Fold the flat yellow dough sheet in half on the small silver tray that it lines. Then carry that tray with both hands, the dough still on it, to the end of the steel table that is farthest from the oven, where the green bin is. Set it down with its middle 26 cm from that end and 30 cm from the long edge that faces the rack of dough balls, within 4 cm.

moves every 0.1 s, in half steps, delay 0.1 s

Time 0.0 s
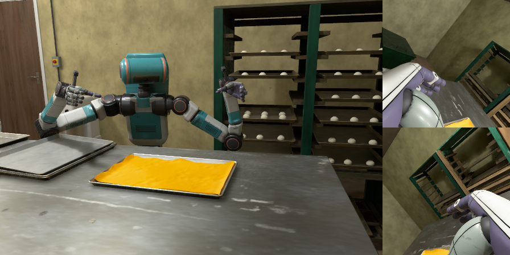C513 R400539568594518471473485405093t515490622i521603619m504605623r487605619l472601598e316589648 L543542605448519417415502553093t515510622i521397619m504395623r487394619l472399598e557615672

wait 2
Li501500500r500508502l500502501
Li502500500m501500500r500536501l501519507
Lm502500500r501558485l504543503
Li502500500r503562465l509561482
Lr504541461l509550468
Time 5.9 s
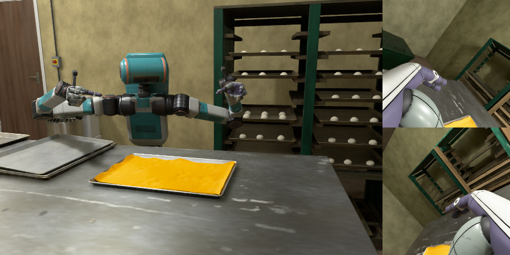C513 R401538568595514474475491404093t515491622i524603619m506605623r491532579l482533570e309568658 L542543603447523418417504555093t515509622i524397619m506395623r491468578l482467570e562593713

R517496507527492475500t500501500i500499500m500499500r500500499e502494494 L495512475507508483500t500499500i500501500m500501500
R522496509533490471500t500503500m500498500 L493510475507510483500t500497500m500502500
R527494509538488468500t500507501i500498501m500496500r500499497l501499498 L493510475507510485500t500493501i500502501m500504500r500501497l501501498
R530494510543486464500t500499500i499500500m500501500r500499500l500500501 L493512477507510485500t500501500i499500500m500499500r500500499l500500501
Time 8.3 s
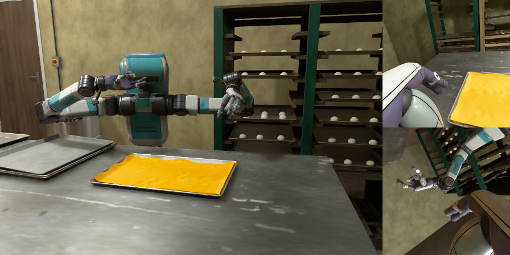C513 R443524578568467435572516567085t515498622i524597621m506598623r492531578l482533570e327566630 L534562571459583462464523590083t515501622i524402621m506403623r491469578l482468570e572570679

R500492420574534465500 L491510476507510483500m500501500
R490494415574538461500t500502500 L491510476507508485500t500497500r500500499l501500500
R484496419571538456500t500510500i500495501m500494500r500499497l501499498 L491512476507508485500t500499500i500501500
R486504432566532452500t500501500i500500501m500499500r500500499l501500500 L493512477507510483500
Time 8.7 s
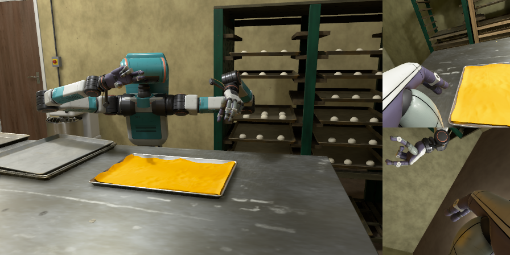C513 R442524561544496410582461542083t515499622i524596621m506598623r492531578l482533570e329552629 L532565566468590470473522594082t515500622i524404621m506404623r491469578l482468570e572566671

R496514448563524453500i500500501m500499500l500500501 L493512475507510483500i500501500m500501500
R512532468563512461500r500500501 L492512474507510483500
R529542488563502468500 L491512476507510483500t500499500m500501500
R533550496564502472500 L491512476507510483500
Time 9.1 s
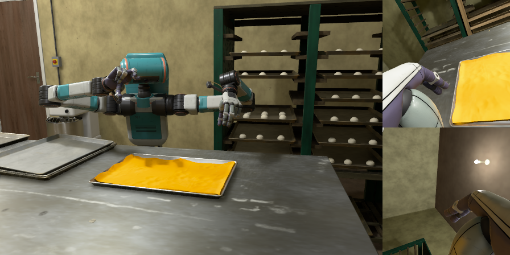C513 R442530551536530411567425502081t515500622i524596622m506596623r492531578l481532570e334546626 L531568560477595478483519597081t515500622i524405621m506404623r491469578l482468570e570562664

R529556495565506475500t500501500i500499501m500499500 L491512476507510483500i500501501m500501500
R521562492564514477500t500504500i500498500r500500499l501500500 L491512476509508486500
R513570494566522479500t500501500i500499500 L491512476509508486500m500501500
R508578501568526484500e526478490 L491512476507510483500m500501500
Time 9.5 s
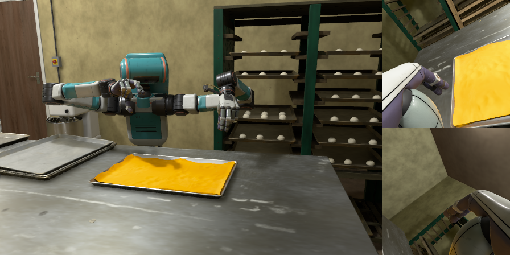C513 R448545550539562432549424458078t515501622i524594622m506595623r492531578l482532571e340543623 L530571555487598486492513599079t515499622i524406622m506405623r491469578l482468570e568558656

R506584508567528488500e529480488 L491512476507510483500t500499500i500501500m500501500
R503582518563528493500e530488486 L493512477507510483500t500496500i500502500m500502500
R500582525562528497500e529488488 L491514476507510483500t500491501i500504501m500504500r500501497l501501498e484474472
R498574533555528499500e526488490 L491512476507510483500t499500500i500501500m501500500r499500500l500500501e483474474
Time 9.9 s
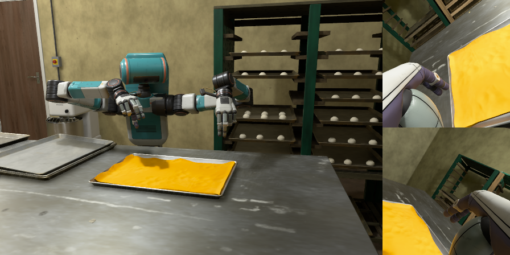C513 R449564553534586463530452417079t515501622i524594622m506595623r492531578l482532570e346540620 L528574550499600492502508600075t515497622i524408622m506406623r491469578l482468570e565555649

R498564537547526503500 L490510478507510485500t500502500m501500500r499500500
R497554535541520505500 L492518479507508485500m500499500r500500501
R496544530534518505500 L493524481504508487500i500499500
R493532527527514507500 L495526488503506490500
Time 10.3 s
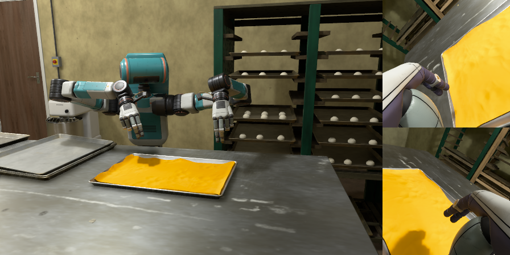C513 R448578562528595489514485402079t515501622i524594622m506595623r492531578l482532570e352539618 L527578545510599498509502600075t515497622i524408622m507407623r491469578l481468571e561550642

R496524524521510507500 L496528492e496494494
R499514516513508504500 L499524497501500498500
R499508510508504502500 L500514500
R498504506504502501500
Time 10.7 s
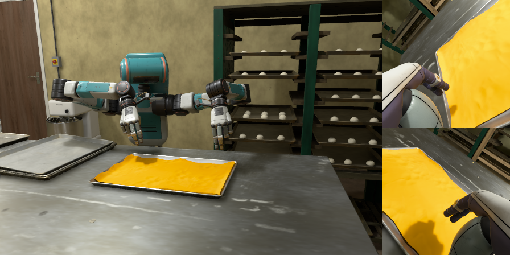C513 R447583566524597501506499400079t515501622i524594622m506595623r492531578l482532570e354538616 L526584543514599499511500599075t515498622i524408622m506407623r491469579l482468571e560549640

hold
L499500502
hold
R500498500
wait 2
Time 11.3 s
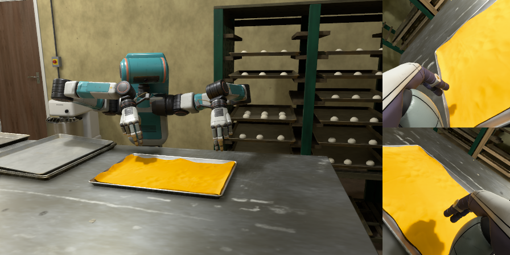C513 R447584567524597502506500400079t515501622i524594622m506595623r492531578l482532570e355539616 L526584543514599499511500599075t515498622i524408622m506407623r491469579l482468571e560550640

R500496500
hold
hold
hold
R499512504 L497512501
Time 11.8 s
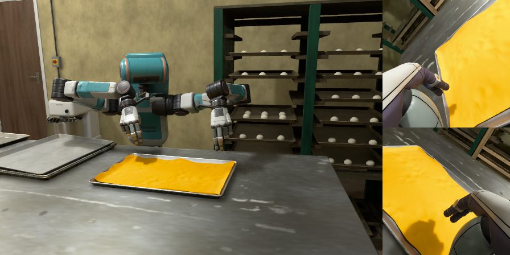C513 R447583567524597501506500400079t515501622i524594622m506595623r492531578l482532570e355538616 L526584543514599499511500599075t515498622i524408622m506407623r491469579l482468571e560550640

R496528505 L496526501500502500500
R494544504e492516498 L495544503
R492554504e492520498 L492554504e503506503
R494552504e493524496 L495552503e501500503
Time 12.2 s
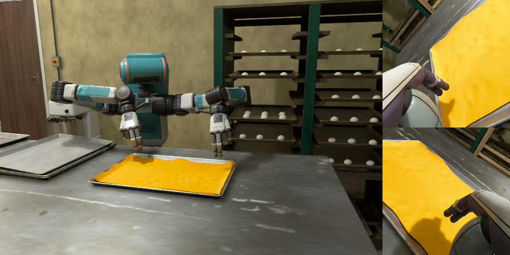C513 R446591567524597501506500400079t515501622i524594622m506595623r492531578l482532570e354541616 L525592543514599499512500599075t515498622i524408622m506407623r491469579l482468571e560551641

R495544503e495524496 L494542500
R497536501500502500500e499516496 L497534501
R499526502 L499526502
R501518503 L499518502e498494499
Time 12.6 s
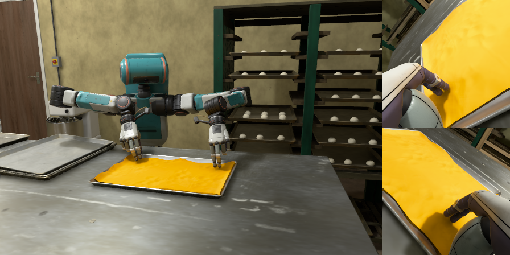C513 R446600568524597501505500400079t515501622i524594622m506595623r492531578l482532570e353545615 L525601543514599499512500599075t515498622i524408622m506407623r491469579l482468571e561552641

R500512500 L499512502e498492499
R500510500 L500510500
hold
Rm500501500
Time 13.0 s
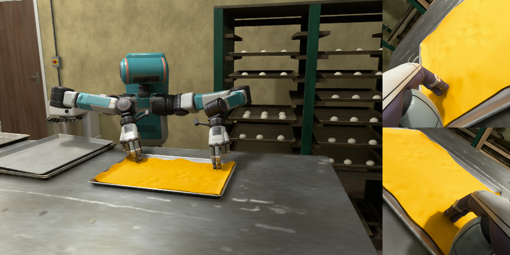C513 R446602568524597500505499400079t515501622i524594622m507594623r492531578l482532570e353546614 L524602543513599497512501599075t515498622i523407622m506407623r491469579l482468571e561551641

hold
Rt500501500i500498501m499498500 L501508503t500498500i501502501m500502500
R501508503t500502500 L503508503t500496500r500500499l501500500
R503506505t500501500i500495501 L503508505t500491500i500504501m500504500r500501497l501500498
R504506508t500504500m499495501 L503508509t500498500i500503501m500503500r500500499l501500500
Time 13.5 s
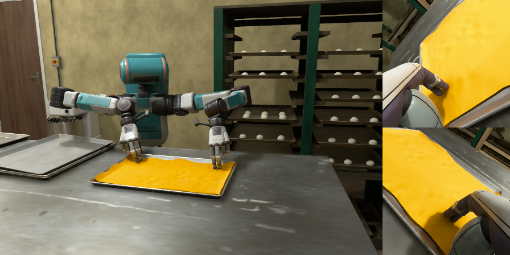C513 R446602568524597500505499400077t515502622i524593622m507595622r492531578l482532570e353547614 L524602544513599497512502599073t515495622i524407622m506408623r491469578l482468571e561552641

R505506510i500499500m500496501 L506506513t500497500i500505501m500505500
R506506513t500500499i500497501m500497501 L506506513m500505500
R506506513t500502499i500495500m500494500 L506506513m500505500
R505506510t500503500i500494500m500490500 L506506513t500499500i500505501m500505500
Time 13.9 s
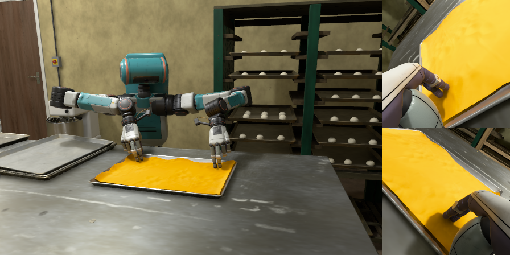C513 R447602570524597500505499400073t515504622i524589623m507596623r492531578l482532570e353546614 L525602545513599497512501599066t515491622i524408622m506412623r491469578l482468570e562552643

R505506510t500505500i500496500m499487500 L506506513t500498500i500507501m500505500
R506506513t500507501i500496500m499487501 L506506513i500510501m500505500
R506506513t500501500m499498500 L506506514t500497500i500512501m500505500
R506506513t500504500i500494500m499497500r500500498l501500499 L506506514i500511500m500505500
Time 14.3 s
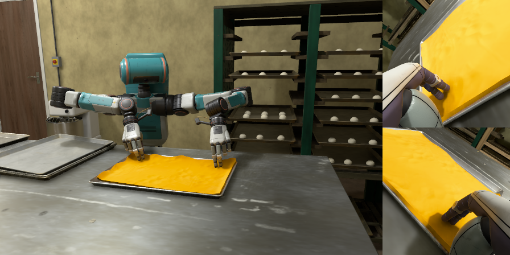C513 R448602571524597500505499400061t515510622i524583623m507588623r492531578l482532570e354546614 L526602548513599497512501599060t515489622i524411623m506417623r491469578l482468570e563553645

R505506512t500498500i500498500m500497500r499500500l500500501 L506506513t500497500i500506500m500505500
R505504510t500502500i500495500m500492501 L507504511t500494500i500499500m500504500
R506504508t500505500i500495500m500489501 L507504511t500501500i500502500m500501500
R506502506t500509500m500488500l501501500 L506502508t500496499i499506500m500503499r500500498l500500499
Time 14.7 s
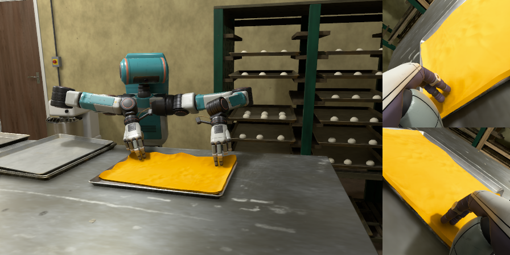C513 R448602573524597500505499400057t515510622i524578623m507587623r491531578l481532571e354546614 L527602550513599497512501599052t515485622i524413623m506423623r491469578l482468570e564554647

R504502506500498500500t499511500i500495500m500488500 L503500503500500500500t500501500i499506500m500503500r499500500l500499501
R503500503i500495500m499488500 L502498501t500497500i499508500m500505500r499500500
R501498503t500506500i500495500m499488500 Lt499495500i500509500r500500501
R503498503500500500500t500504500i500495500m499492500 L502496501t500491500i500512500m500505500
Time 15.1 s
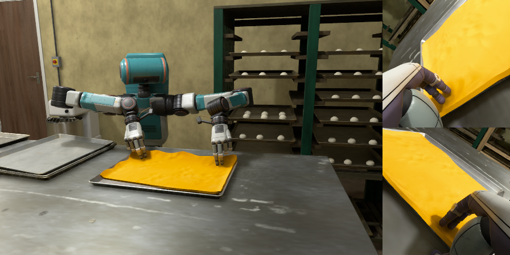C513 R449601573524597499505498400038t515521622i524572623m507576623r491531578l482532570e355546614 L527602550513599497512501599047t515484622i523418623m506426623r491469578l481468570e565554648

R504496501t500505500i500495500m500494499r500500499 L500494500498500499500t500491500i500512500m500505500
Rt500503500i500495500m500494500 L500494500t500493500i500512500m500505500
R502494501498500499500t500504500i500494500m500494500 L502494501t500493500i500510500m500505500r500500499
R502494501t500505500i500494500m500495500 L503494499498500499500t500492500i500504500m501505500
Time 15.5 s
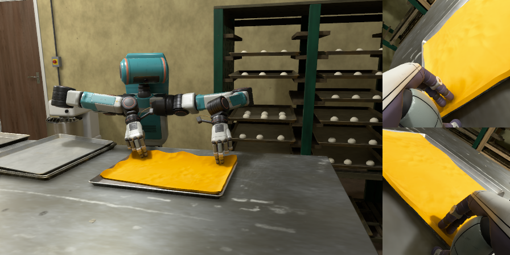C513 R450601573524597499505498400027t515526622i524567623m506568623r491531578l482532570e355546614 L527601550513599496512502599027t515475622i524432623m506432623r491469579l482467571e565554648

R502494501t500505500i500494499m500494500 L501494498t500496500i500504500m501505500
R502494501t500505500i500494499m500494500 L500494500497500501500t500496500i500505499m500505500
R502494501498500499500t500505500i500494499m500494500 L500492500t500496500m500505500
R504494501t500505499m500494499 Lt500495500i500504499m500505500
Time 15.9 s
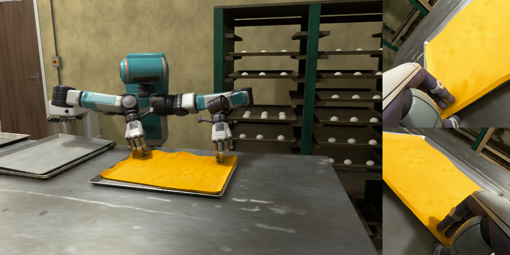C513 R450599573525597498505497400016t515531622i524562623m506562624r491531578l482532570e355545614 L528600550513599495512504599015t515469622i524439623m506438623r491469578l482467571e565554649

R504496501497500501500t500505500i499496499m500494499 L500494500498500499500t500495500i500501500m500505500
R502496501t500505500i499494499m500494500 Lt500495500m500505500
R501496503498500499500m500494500 L502496501t499495500m500505500
Rt500505499i500498499m500493499 L502496501t499495500i500502500m500506500
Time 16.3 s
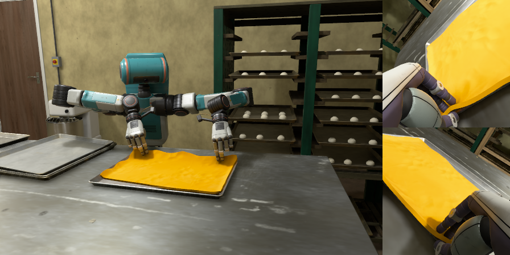C513 R451598573524597496505495400007t515535623i524558622m506557624r491531578l482532570e356545614 L528599549513599494512505599007t516463622i524441622m507443623r491469578l482467571e565554649

Rt500507499i500497499m500491498 Lt499495499i500504499m500507499
Ri500495499m500496498 Lt500494499i500505499m500508499
R501500503t500507499i500495499 Lt500493499m499504498
Rt500502499 Lt500497499i500504499
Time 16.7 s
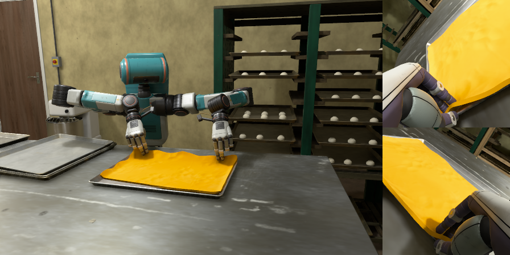C513 R451598573525597496505495400004t515537623i525556622m507557625r491531578l482532570e356545614 L528598549513599494512505599003t515462623i524443622m507445625r491469578l482467571e565554649

Ri499494498 Li500505499
Ri499493498 Li499506498
Rt500505498i499496498 Li499506498
Rt501511496i498496499m499493497r500499498l501500500
R501496504t501517494i497494498m499490496r501499496l501499496 L501494504497500501500t501490496m500506497r500500498l501500499
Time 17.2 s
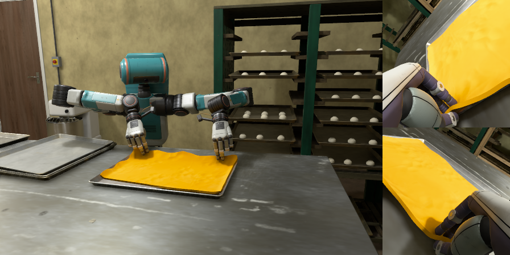C513 R451598573525597496505495400004t515536623i525553621m507556624r491531578l482532570e356545614 L528599549513599494512505599003t515463623i525446621m506444624r491469578l482467571e565554649

R502488507498500499500t502520492i497492497m499489495l502499496 L502488507t501484494i498506498m499509496r500501496l501501496
R506478514496500501500r500499496l502499496 L504478514496500501500t502480492i497508497m499511495l502501496
R508470521494500500500r500499496l502500496e506474506 L506468521494500500500r500501496l502501496
R510458528492500499500r500499496l501499496 L510458526491500501500r500501496l502500496
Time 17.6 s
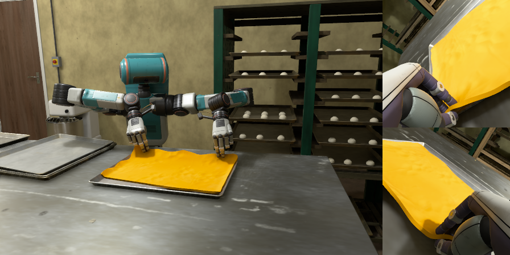C513 R452595575525597494505493400001t515538622i524554621m507555624r492530575l483531566e356543614 L528595551513599491512507599001t515462623i524446621m506445624r491469575l482468567e566555651

R510452533487500500500r500499496l501499496 L512452533489500503500r500501496l501501496
R512446540482500498500r500499496l500499496 L512446540482500503500r500501496l501501496
R513444544477500499500r500499496 L513444544479500501500r500501496l501501496
R511446544477500499500r500499496l500500497 L513444544477500501500r500501496l501500496
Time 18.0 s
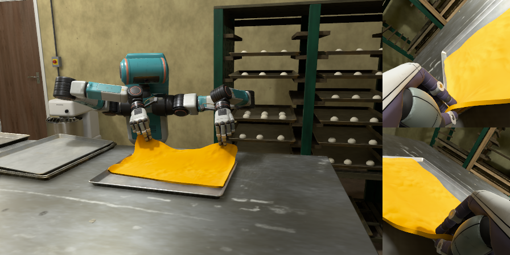C513 R454585582525595483505481402001t515539622i524554621m507555624r492529570l483530560e358536616 L531585558511597480512519598001t515461623i524446621m506446624r492470571l483470562e569559660

R511450537479500500500r500499496e513460513 L510450539478500503500r500501496
R507464525484500499500r500500496l501501498e509468511 L506464527484500503500r500501496l500500498
R503476516490500499500 L503476516489500501500r500500496l500500498
R500488506r500500497 L502488507r500500496
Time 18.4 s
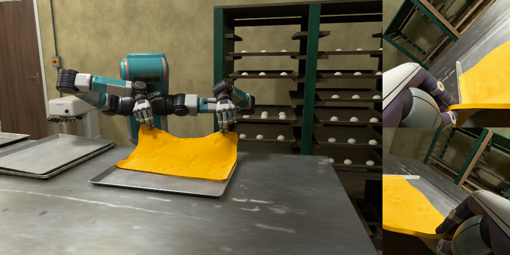C513 R456575588526592469505467406001t515539622i524554621m507555624r492528566l483531557e361529618 L533576565510594466511533594000t515461623i524446621m506446624r492472567l484470558e572567670

Rr500500497 L501494503
Lr500500497
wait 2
Rl500500501
R499498504
hold
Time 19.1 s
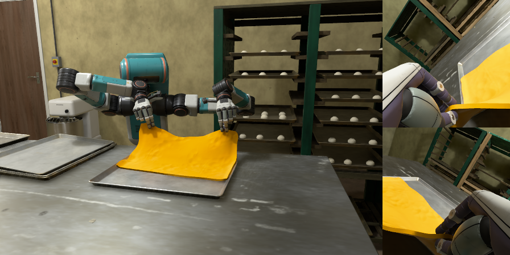C513 R456575589526591469505466406001t515539622i524554621m507555624r492528565l483531556e361528619 L533575565510593465512534593000t515461623i524446621m506446624r492472565l483470556e572568671

hold
hold
R494496492 L497494491500498500500
R490492478502500501500 L492490479498496499500
R485488455508500501500 L484488457499494497500
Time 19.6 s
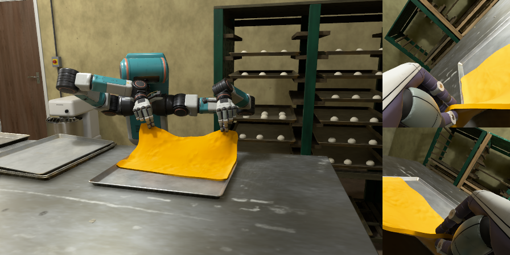C513 R456575588526591469505466406001t515539622i524554621m507555624r492528564l483531556e360528619 L533575564510593465511534593000t515461623i524446621m506446624r492472565l483470556e572567670

R481486435513500500500 L479488436499490497500
R473492416517500499500e474518502 L472492417499486496500
R469498408521498499500e482520498 L468500410497482495500e464438415
R471508409523500499500e492526493 L467508405496480494500e456446408
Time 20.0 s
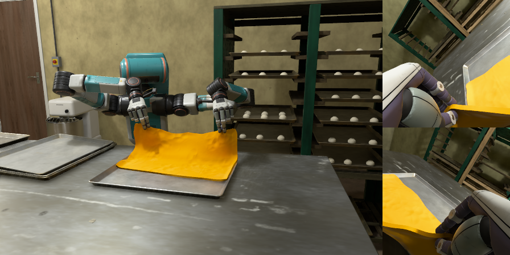C513 R452573575526594477505475403001t515539622i524554621m507555624r492528564l483531556e356532619 L529573551514593466505534594000t515461623i524446621m506446624r492472565l483470556e568555657

R475516414523500499500e502528486 L469518406497482495500e446454407
R478524426521500499500e509528484 L471522407497484495500e442464412
R479526434519500500500e514526483 L470526410497484495500e439480415
R481534441516500501500e516528482 L472532417497486495500e437490421
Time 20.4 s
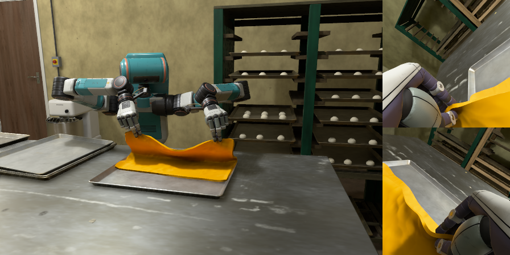C513 R446576556527596495505493400001t515538622i524554621m507555624r492528564l483531556e356537616 L522577530523592467493535593000t515461623i524446621m506446624r492472565l483470556e557545637

R484540446515500500500e516530482 L477538427497488495500
R486546453513500500500e516534484 L481544441497488495500
R486548458511500499500e515530486 L486548453497490497500
R488550465509500499500e515530486 L488550465499492497500
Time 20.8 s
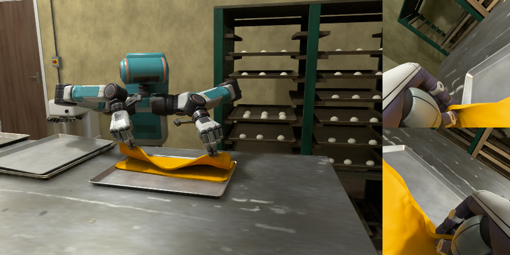C513 R443585544527596507506506400001t515538622i524553621m507555624r492528564l483531556e360544612 L517585513529591469485536592000t515461623i524446621m506446624r492472565l483470556e543544621

R493542470506502500500 L490542472499494497500
R492536479506502500500 L492536479499494497500
R495532484506500500500 L495532484
R497522491 L497522491500498500500
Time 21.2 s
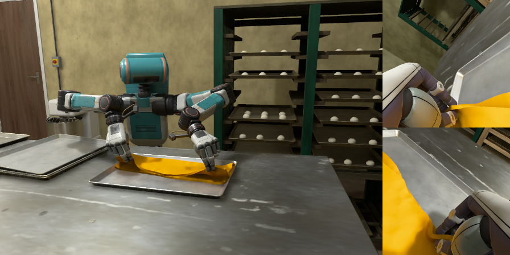C513 R440596537527595513505512401001t514538622i524553621m507555624r492528564l483531556e363551610 L515596506533590471480537591000t514461623i524446621m506446624r492472565l483470556e536548614

R497510495 L499510496
L500504500
R500502500 L500502500
hold
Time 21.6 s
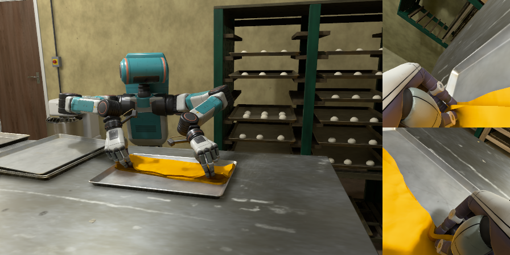C513 R440599536527595515505514401001t514538622i524553621m507555624r492528564l483531556e364553609 L514599505533590471480537591000t514461623i524446621m506446624r492472565l483470556e534549612

hold
L500500500
Rt502513495i499495499m499494497r500501502l500500502 Lt502487494i499505498m500506496r500499502l500500502
R500498500t501506498i500501500m499499498r499501506l500500505 Lt501495497i499500500m500501498r499498508l500499508
Rt501500499i500504501m499503499r499503512l499501512 Lt501501499i500496501m500497499r499499508l499499510
R500498500t501499499i500505501m500503499r499502510l499500508 Li500496501r500499505l499498512
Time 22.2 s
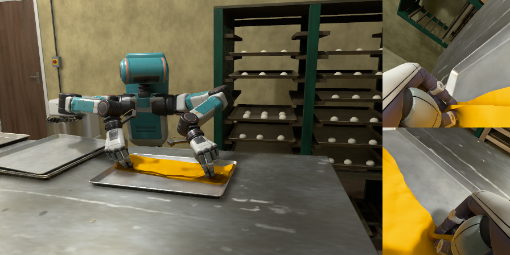C513 R440599536527595515505514401002t515538623i524554621m507555624r492529567l483531558e364553609 L514599505533590471480537591001t514462622i524446621m506445623r492471567l483469558e534549612

L500498500t501501500i500496501m500497500r500499503
R500498500m500501500r500501503l500501502 Lt501503500i500496501m500496500r500499503
R500496500t500498500i500503500m500503500l500501505 L500496500t501504500m500497500r499499503
R500496500i500502500m500502500 Lt501504500r500499503
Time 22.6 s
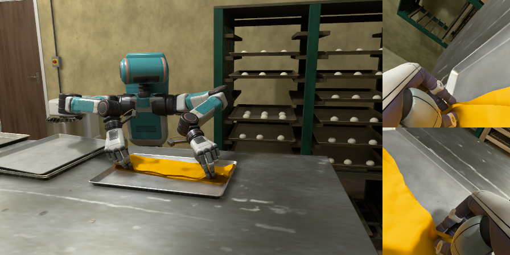C513 R440599536527595515505514401006t515537622i524558622m506558623r491531577l482531566e364553609 L514599505533590471480537591008t515463622i524441622m506441623r492469575l482468569e534549612

R500494500t500496500i500504501m500504500 L499496497t501505500i500498500m500498500l501500501
R499494497t500498500i500501500m500501500 L497494497r500500501
R498492493t500495500i500504500m500504500 L496490492t501506500i500496500m500496500
R495488488t500498500i500502500m500502500 L495486488t500502500i500498500m500499500
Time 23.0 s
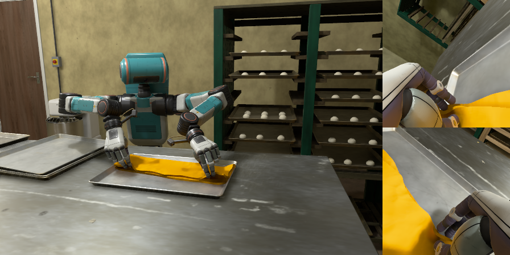C513 R440598535527595515505514401013t515534622i524562623m506562623r491532578l482532570e364553609 L514599504533590471480537591015t515468622i524438623m506438623r492468578l482468570e534549612

R496482486t500496500i500504500m500504500 L496482486t500502500i500497500m500497500
R495478488 L495478488t499500500i500498500
R498478493 L498478493
R499480497 L499480497
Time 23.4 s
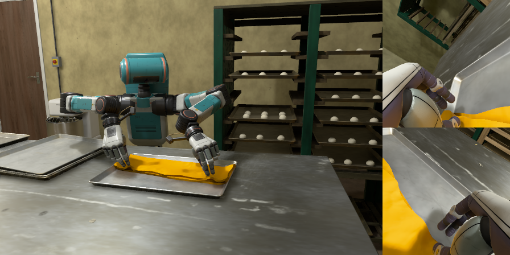C513 R439595532527595515505514401020t515530622i524565623m506565623r491532578l482532570e366552608 L513595501533590471480537591021t516471622i524435623m506435623r491469578l482468570e531548610

R499486497 L500488500
R500494500 L500494500
L500498500
hold
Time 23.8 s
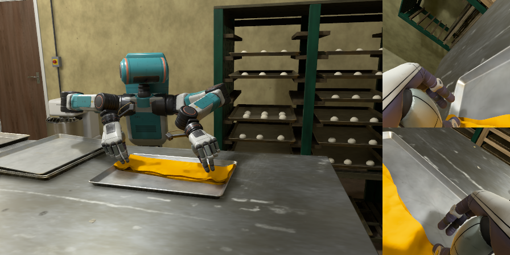C513 R439592532527595515505514401021t515530622i524566623m506566623r491532578l482532570e366551608 L513592501533590471480537591022t515471622i524434623m506434623r491469578l482468570e530547610

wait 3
L499498502
hold
hold
L501496503
R499496502e501498498 Le504506499
Re499502497 L499496502e504512499
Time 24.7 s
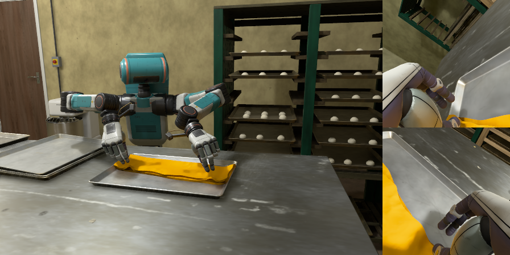C513 R439592532527595515505514401021t515530622i524566623m506566623r491532578l482532570e366551608 L513592501533590471479537591022t515471622i524434623m506434623r491469578l482468570e530547611

Re497510497 Le503514499
Re497514495 L500496500498498499500e504516499
R500496500e498516493 Le505520497
R500500500e501516492 L500500500500500500500
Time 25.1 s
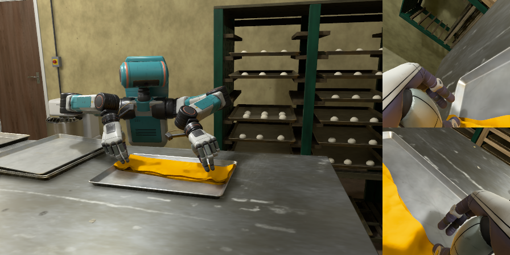C513 R439592532527595515505514401021t515530622i524566623m506566623r491532578l482532570e366553608 L513592501533590470479538590022t515471622i524434623m506434623r491469578l482468570e531550610

Re499510496
hold
hold
hold
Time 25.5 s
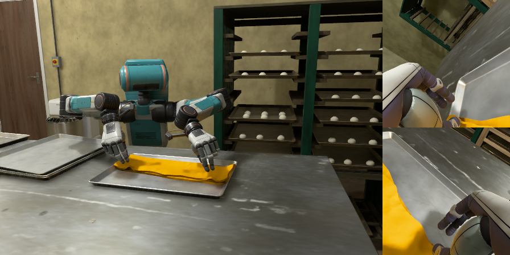C513 R439592532527595514505514401021t515530622i524566623m506566623r491532578l482532571e365555607 L513592501533590471479537590022t515471622i524434623m506434623r491469578l482468570e532552610

hold
hold
hold
Re503480503
Re503462509
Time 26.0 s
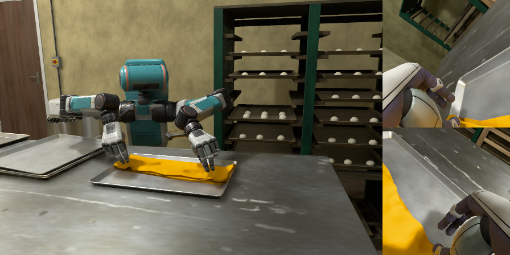C513 R439592532527595515505514401021t515530622i524566623m506566623r491532578l482532571e365555607 L513592501533590471479537590022t515471622i524434623m506434623r491469578l482468570e532552610

Re508458513
Re511456512
Re512456514
Re514458515
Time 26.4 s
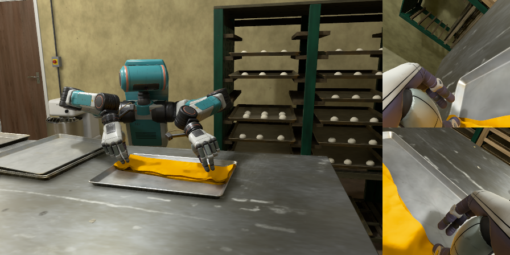C513 R439592532527595515505514401021t515530622i524566623m506566623r491532578l482532571e367546609 L513592501533590471479537590022t515471622i524434623m506434623r491469578l482468570e532552610

Re518460514
hold
Re507488504
hold
